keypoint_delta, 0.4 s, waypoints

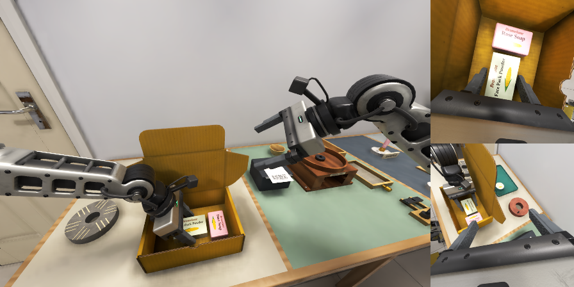R 113 184 310, -67 64 38, 18 -35 92, 110. L -72 408 234, 41 91 8, 19 0 -98, 64. Base. Camera 429, 0 50 87, 100 0 0

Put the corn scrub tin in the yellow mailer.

R501500500 L499475500502500500502500500 B500500499
